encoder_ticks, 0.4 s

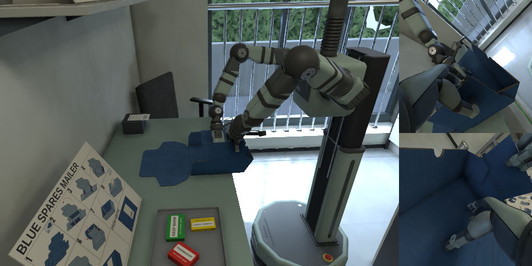R joints 105 -1 14 86 -24 -15 -79, 467 -3 10, 2 0 -100, -2 100 0, 62, tips 12 -11 103, 13 90 103, 5 37 62, -9 34 55. L joints 126 27 15 115 -16 -15 -91, 422 100 115, 2 -11 -99, -13 99 -12, 31, tips 12 -9 91, 13 -69 92, 5 -37 63, -8 -34 56. Torso joints 731. Base. Camera 599 1022 693, -3 -88 -48, -100 5 -2
3244,2031,2206,3023,1769,1880,1144,62,12,-11,103,13,90,103,5,37,62,-9,34,55,3482,2354,2216,3356,1861,1880,1009,31,12,-9,91,13,-69,92,5,-37,63,-8,-34,56,731,0,0,2048

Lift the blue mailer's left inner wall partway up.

3215,2037,2203,3003,1762,1877,1134,47,10,3,106,15,94,101,5,37,62,-9,34,56,3531,2440,2139,3348,1835,1786,953,31,12,-9,91,13,-69,92,6,-36,62,-8,-34,56,730,0,0,2048
